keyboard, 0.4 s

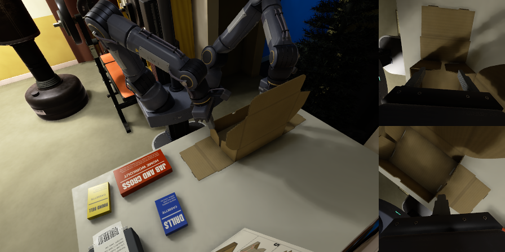R 38 503 520, 23 97 1, -32 9 -94, 0. L 280 527 617, -1 100 0, 50 1 -87, 82. Base. Camera 611, -6 69 72, 100 9 0

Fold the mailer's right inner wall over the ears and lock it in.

R> a44 f10 s51 i1 e15 j5 L> z2
